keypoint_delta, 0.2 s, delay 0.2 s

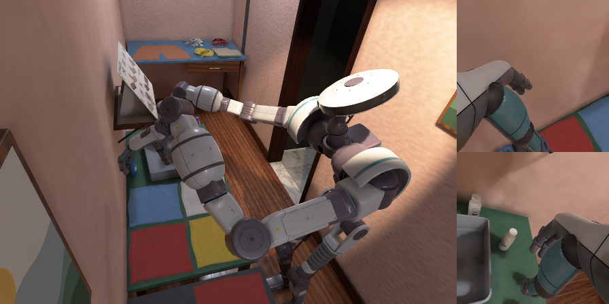R -349 979 1548, 0 100 0, -97 0 23, 56, tips 21 20 154, 30 96 155, 6 96 154. L -247 664 744, 0 100 1, 96 0 28, 119, tips 22 14 152, 30 -130 154, 6 -130 154. Base. Camera 1110, 4 62 78, 100 -7 0

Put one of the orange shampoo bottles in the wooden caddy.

R507498541496500501505500499t500500500i500500500m500500500 L500500500
